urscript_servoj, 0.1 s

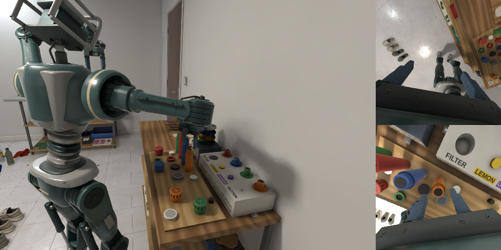R joints 69 80 -81 114 79 -77 43, 391 -379 164, 8 -1 -100, -12 -99 0, 54. L joints -24 134 58 105 135 -99 50, 353 221 504, 0 0 -100, 0 -100 0, 110. Torso joints 493. Base. Camera -439 -755 583, 86 40 -32, 44 -90 5
servoj([1.1959, 1.3890, -1.4124, 1.9903, 1.3720, -1.3488, 0.7420]) # right
rq_move(131) # right
servoj([-0.4251, 2.3463, 1.0110, 1.8386, 2.3619, -1.7222, 0.8786]) # left
rq_move(0) # left
set_torso([0.493])
set_base([0.000, 0.000, 0.0000])

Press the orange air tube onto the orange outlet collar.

servoj([1.1954, 1.3888, -1.4118, 1.9894, 1.3751, -1.3482, 0.7418]) # right
set_base([0.000, 0.000, 0.0002])
